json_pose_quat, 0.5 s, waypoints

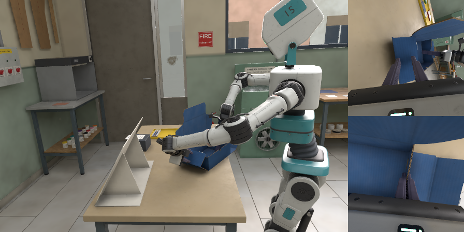R 432 -7 817, 21 -4 -98, -18 -98 0, 3. L 488 292 885, 5 -82 -57, -11 -57 81, 34. Base. Camera -14 1341 1427, 46 -84 -27, -88 -47 -5
{"right": {"position": [0.432, -0.007, 0.817], "rotation": [0.010, 0.990, -0.090, 0.105], "gripper": 0.003}, "left": {"position": [0.488, 0.292, 0.885], "rotation": [0.460, 0.886, -0.035, 0.049], "gripper": 0.034}, "base": [0.000, 0.000, 0.000]}

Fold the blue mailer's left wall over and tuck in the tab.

{"right": {"position": [0.432, -0.006, 0.813], "rotation": [0.010, 0.990, -0.091, 0.107], "gripper": 0.000}, "left": {"position": [0.482, 0.259, 0.903], "rotation": [0.449, 0.891, -0.037, 0.050]}}
